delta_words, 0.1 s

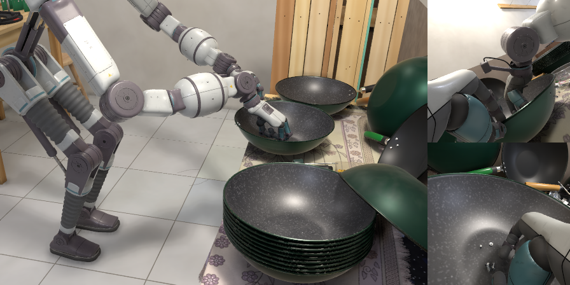R 240 779 1538, 14 97 22, 81 2 -59, 13, tips 24 35 133, 26 82 135, 8 54 93. L 167 691 1680, 37 74 -56, -41 67 62, 0, tips 22 -54 151, 30 -71 153, 6 -72 154. Base. Camera 1347, 1 46 89, 100 -2 0

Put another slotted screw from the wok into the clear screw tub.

R right 3 down 1 away 1 ccw 1 open 1t500500500i500499500m500500499 L right 0 tipaway 0t501485494i500516493m501505498 B500500500
